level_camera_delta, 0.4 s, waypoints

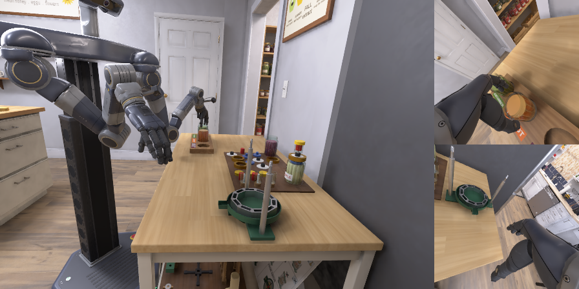R -170 197 552, 0 100 0, 82 0 -57, 96, tips 15 -12 123, 21 106 124, 4 106 125, -13 107 122, -28 104 102. L -77 259 1354, 0 100 0, -24 0 -97, 79, tips 15 1 124, 24 -94 126, 7 -93 125, -10 -41 60, -22 -40 54. Base. Camera 406, 1 28 96, 100 -5 0

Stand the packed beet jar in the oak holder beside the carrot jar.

R500500500 L638472440500537500499t499500501i500501500m500500500r500501507l500500505 B500500500
